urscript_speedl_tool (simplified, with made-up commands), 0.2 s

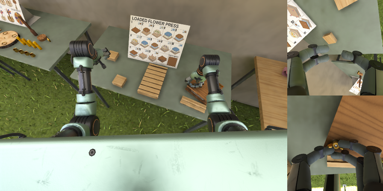R 333 681 415, 0 100 0, 93 0 -36, 0, tips 0 -10 130, 12 14 133, -12 -2 127. L -251 526 509, -1 82 58, -80 34 -50, 24, tips 0 22 129, 12 -20 131, -12 -20 130. Base. Camera 742, 0 90 45, 100 0 0

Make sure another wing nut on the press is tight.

right: speedl(in_tool([-0.059, 0.025, -0.001, 0.00, 0.00, -0.41]), a=5)
right: rq_move(255)
right: set_thumb([0.000, 0.000, 0.000])
right: set_index([0.000, 0.000, 0.000])
right: set_middle([0.000, 0.000, 0.000])
left: speedl(in_tool([0.000, 0.000, 0.000, 0.00, 0.00, 0.00]), a=5)
left: rq_move(205)
left: set_thumb([0.000, 0.000, 0.000])
left: set_index([0.000, 0.000, 0.000])
left: set_middle([0.000, 0.000, 0.000])
set_base([0.000, 0.000, 0.00])
